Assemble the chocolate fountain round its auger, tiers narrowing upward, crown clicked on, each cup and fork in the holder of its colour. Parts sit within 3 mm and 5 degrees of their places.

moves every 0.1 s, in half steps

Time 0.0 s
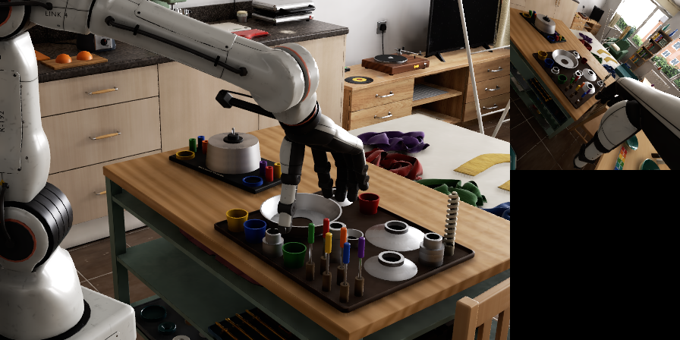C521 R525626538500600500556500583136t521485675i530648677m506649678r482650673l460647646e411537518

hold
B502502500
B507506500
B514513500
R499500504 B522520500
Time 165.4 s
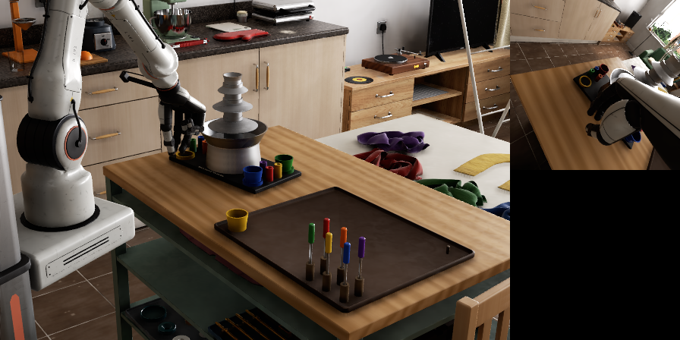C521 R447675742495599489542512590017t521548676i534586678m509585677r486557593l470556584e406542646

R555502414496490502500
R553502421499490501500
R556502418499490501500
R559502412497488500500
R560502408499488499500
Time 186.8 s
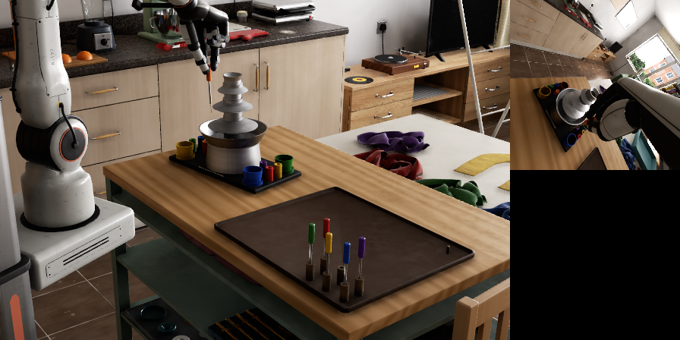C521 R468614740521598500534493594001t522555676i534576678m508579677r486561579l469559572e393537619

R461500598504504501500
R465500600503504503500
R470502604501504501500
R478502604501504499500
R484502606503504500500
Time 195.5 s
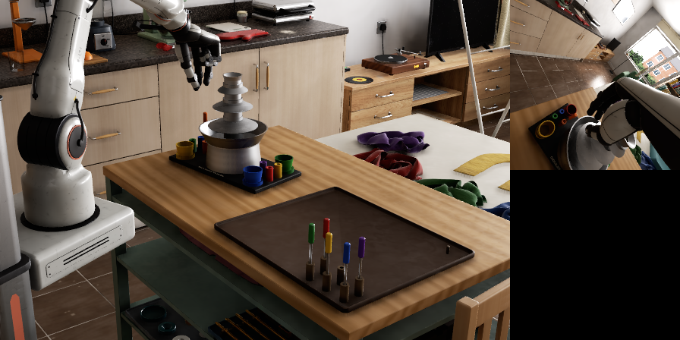C521 R460637781516599503541491591021t520545677i535586679m509588678r486558587l469557579e407546657

R493500391499494504500i500501500
R503508390499494504500m500501500
R513510391499494504500i500501500m500502500
R522510391497494503500
R527510390497494503500i500501500
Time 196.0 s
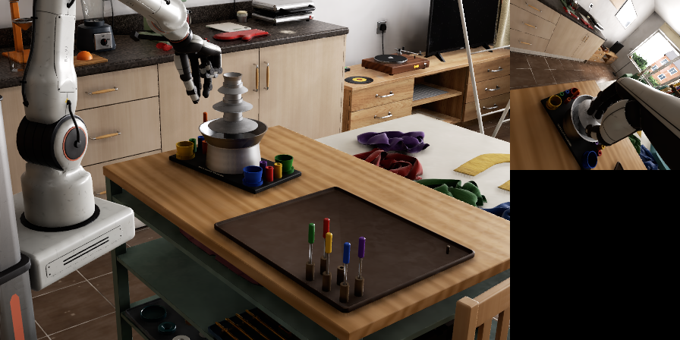C521 R462639752514599504535491593022t520545677i535587679m509590678r486558587l469557579e401538634

R532510392499494504500
R539510393499494504500i500501500
R540510397499494501500
R543512397499492501500i500501500
R546510397497492503500
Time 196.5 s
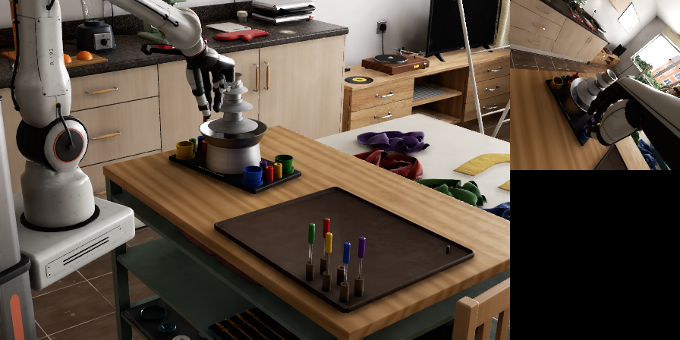C521 R472641724512599506529490595023t520545677i535589679m509590678r486558587l469557579e395537621

R549510397497494503500i500501500
R549512400497494503500
R550512401497492503500i500501500
R552510403497492503500
R553510404497494503500
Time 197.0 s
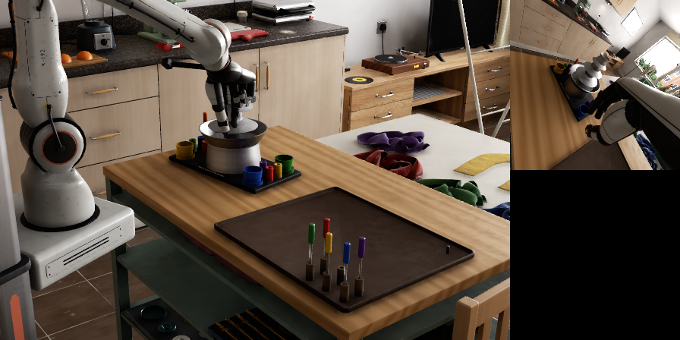C521 R485643698510599508522490597024t520545677i535590679m509590678r486558587l469557579e393537619

R554510403497494503500
R553512401497494503500
R552512403497494503500
R554510403497494503500
R554510403496492504500
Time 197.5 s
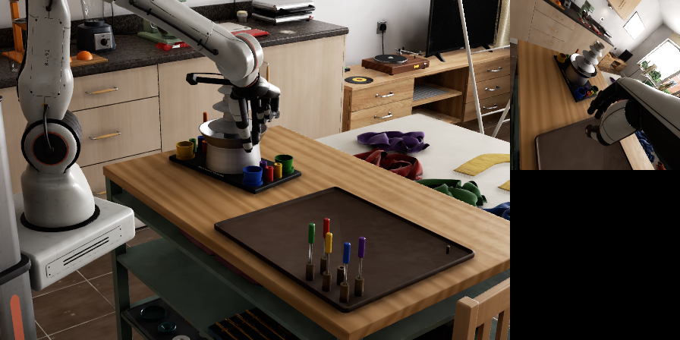C521 R499645672508599509516490598024t520545677i535590679m509590678r486558587l469557579e402537621

R553512401496492504500
R552512403497494503500
R552510403497494503500i499500500
R552510403497492503500
R552512403497492503500
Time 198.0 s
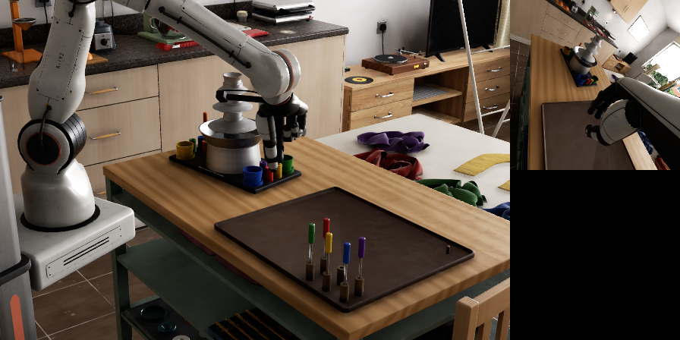C521 R513648646505599509509490599024t520545677i534590679m509590678r486558587l469557579e419541618

R552512406497494503500
R552510406497494503500
R553510404497494503500
R552510403497494503500
R550510404497494503500
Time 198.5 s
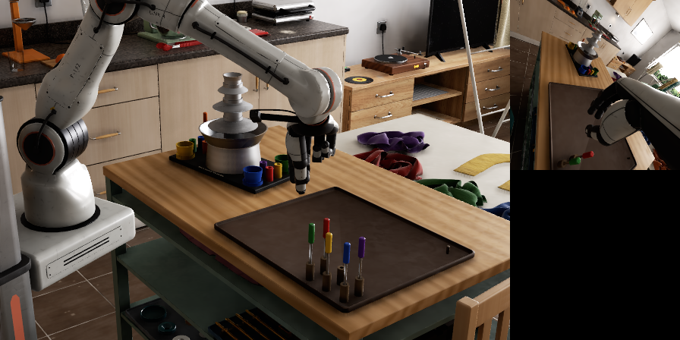C521 R527650620502600509503491600024t520545677i534590679m509590678r486558587l469557579e436549609

R550510404499494501500
R553510404499494501500
R553510404497494500500
R550510404496496502500
R549512406497496503500
